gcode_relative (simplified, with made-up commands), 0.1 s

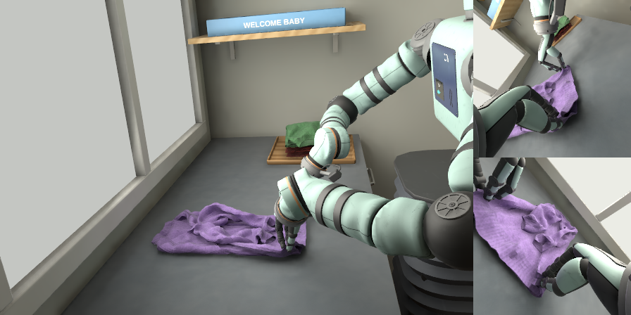R 429 2 803, 0 0 -100, 100 9 0, 0, tips 12 26 104, 17 37 104, 6 38 105. L 428 171 819, 5 -10 -99, -46 88 -11, 0, tips 12 -30 105, 17 -42 105, 4 -41 107. Base. Camera 339 958 1290, 21 -92 -32, -98 -20 -9

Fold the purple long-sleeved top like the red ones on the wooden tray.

T2 G91 G1 X-0.2 Y-0.1 Z0.4
